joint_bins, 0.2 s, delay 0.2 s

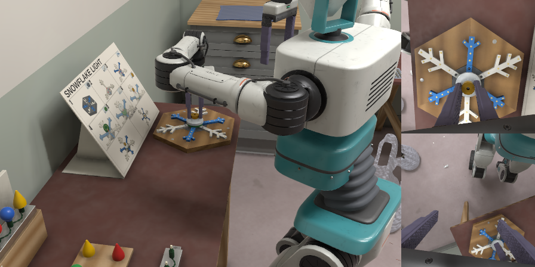R joints -19 138 48 122 -42 81 -124, 317 -196 1072, 0 0 -100, 0 100 0, 128. L joints 90 3 -93 67 -89 87 -166, 510 -23 863, 0 0 -100, 76 65 0, 27. Torso joints 315. Base. Camera -301 938 1529, 55 -67 -51, -77 -63 0

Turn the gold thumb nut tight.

128 128 128 128 128 128 128 255 128 128 128 128 128 128 128 81 128 128 128 128
